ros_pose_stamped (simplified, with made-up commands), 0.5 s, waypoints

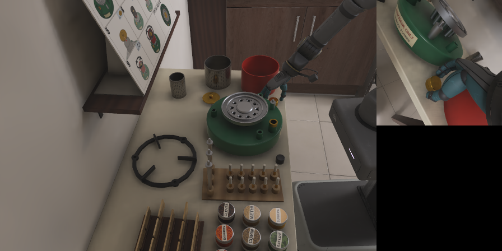R 361 -154 20, 0 0 -100, 98 20 0, 48, tips 13 9 105, 20 69 105, 5 70 105. Base. Camera 605 691 775, 7 -70 -71, -100 -1 -9
pose: {position: {x: 0.3615, y: -0.1537, z: 0.0201}, orientation: {x: 0.633, y: 0.774, z: -0.001, w: 0.002}}
gripper: {position: 0.0482}
thumb: {thumb_x: 0.0127, thumb_y: 0.0088, thumb_z: 0.1046}
index: {index_x: 0.0198, index_y: 0.0694, index_z: 0.1053}
middle: {middle_x: 0.0052, middle_y: 0.0699, middle_z: 0.1051}
base: {forward: 0.0000, left: 0.0000, turn_left: 0.000}

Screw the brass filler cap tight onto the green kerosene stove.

pose: {position: {x: 0.3602, y: -0.1540, z: 0.0181}, orientation: {x: 0.633, y: 0.774, z: -0.001, w: 0.002}}
gripper: {position: 0.0237}
thumb: {thumb_x: 0.0127, thumb_y: 0.0215, thumb_z: 0.1046}
index: {index_x: 0.0198, index_y: 0.0561, index_z: 0.1054}
middle: {middle_x: 0.0052, middle_y: 0.0565, middle_z: 0.1052}
